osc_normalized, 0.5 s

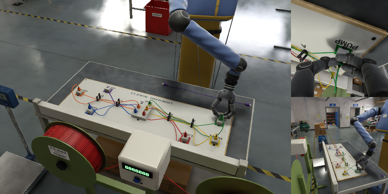R 786 105 59, 53 -18 -83, 5 98 -18, 0, tips 0 -13 160, 15 -1 156, -15 17 163. Base. Camera 1975 -197 1184, -76 -10 -64, -13 99 0

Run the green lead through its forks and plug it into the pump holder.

[-0.001, 0.001, 0.006, 0.000, 0.000, 0.000, 0.71, 0.000, -0.091, 0.013, 0.000, 0.128, 0.025, 0.000, 0.089, 0.009, 0.000, 0.000, 0.000]
